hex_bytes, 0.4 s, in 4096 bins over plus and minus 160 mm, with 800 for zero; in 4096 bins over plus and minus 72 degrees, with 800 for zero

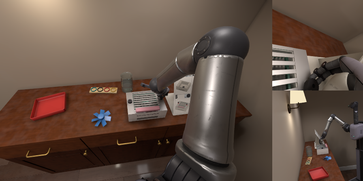R 153 525 454, 0 100 0, 69 0 73, 19, tips 13 23 104, 20 54 105, 5 55 105, -9 34 51. Base. Head -33 46. Camera 1485, 0 72 70, 100 0 0

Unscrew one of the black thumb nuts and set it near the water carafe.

7F67F27F58018023C8F368008008008008008008008008008008087EE800800800800800
